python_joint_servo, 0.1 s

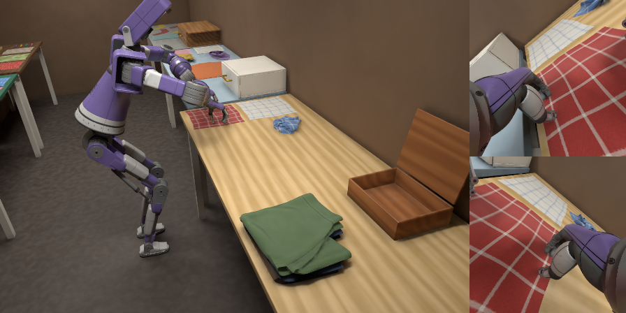R joints 104 44 -104 124 27 -76 94, 471 -101 20, 2 0 -100, 100 0 2, 36, tips 15 21 124, 21 72 126, 4 72 126, -12 73 122. L joints 103 47 -103 123 27 -73 91, 477 119 18, 1 0 -100, -100 0 -1, 36, tips 15 -22 124, 21 -73 126, 4 -72 125, -13 -73 121. Torso joints 384. Base. Camera 44 -1892 820, 24 84 -49, 95 -30 -5
right.servo_j([1.818, 0.766, -1.815, 2.158, 0.472, -1.324, 1.643])
right.gripper.move(0.036)
right.move_thumb(0.015, 0.021, 0.124)
right.move_index(0.021, 0.072, 0.126)
right.move_middle(0.004, 0.072, 0.126)
right.move_ring(-0.012, 0.073, 0.122)
left.servo_j([1.806, 0.824, -1.796, 2.149, 0.476, -1.269, 1.588])
left.gripper.move(0.036)
left.move_thumb(0.015, -0.022, 0.124)
left.move_index(0.021, -0.073, 0.126)
left.move_middle(0.004, -0.072, 0.125)
left.move_ring(-0.013, -0.073, 0.121)
torso.move(0.384)
base.move(0.000, 0.000, 0.000)

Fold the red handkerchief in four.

right.servo_j([1.801, 0.765, -1.819, 2.146, 0.448, -1.310, 1.650])
left.servo_j([1.791, 0.819, -1.801, 2.140, 0.451, -1.266, 1.595])
left.move_thumb(0.015, -0.021, 0.124)
left.move_index(0.021, -0.072, 0.125)
